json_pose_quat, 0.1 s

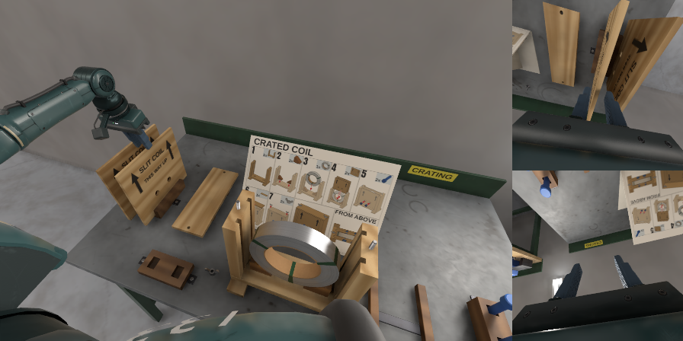R 450 -327 386, 71 0 -71, 1 100 1, 60. L 524 525 263, 24 -3 -97, -1 100 -4, 27. Base. Head 19 43. Camera 107 27 680, 69 24 -69, 33 -94 0
{"right": {"position": [0.450, -0.327, 0.386], "rotation": [0.384, 0.006, 0.923, 0.000], "gripper": 0.060}, "left": {"position": [0.524, 0.525, 0.263], "rotation": [0.121, -0.005, 0.993, -0.017], "gripper": 0.027}, "base": [0.000, 0.000, 0.000], "head": [0.335, 0.757]}

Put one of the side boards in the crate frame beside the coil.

{"right": {"position": [0.451, -0.327, 0.386]}, "left": {"position": [0.528, 0.525, 0.248], "rotation": [0.121, -0.006, 0.992, -0.016]}}
